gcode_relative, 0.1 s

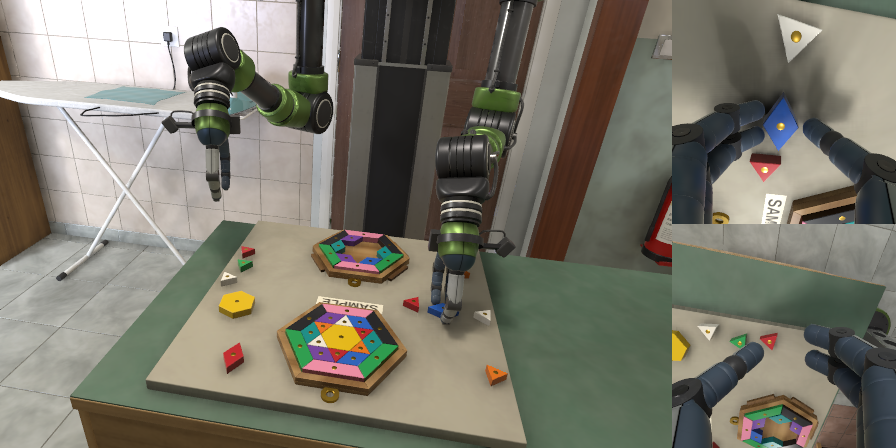R 425 -309 978, 0 1 -100, -96 -27 0, 32, tips 0 -25 145, 12 24 147, -12 24 147. L 545 114 867, 0 0 -100, 100 6 0, 31, tips 0 24 146, 12 -24 147, -12 -23 147. Base. Camera 1164 6 1307, -89 -11 -45, -15 99 5

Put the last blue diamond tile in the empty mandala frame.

T1 G91 G1 X0.0 Y0.0 Z0.0 A0.0 B0.0 C0.0 S31.9
T2 G91 G1 X0.0 Y0.0 Z0.0 A0.0 B0.0 C0.0 S24.8
T2 M100 (thumb) 0.0 -4.0 0.0
T2 M100 (index) 0.0 5.1 0.0
T2 M100 (middle) 0.0 3.5 0.0
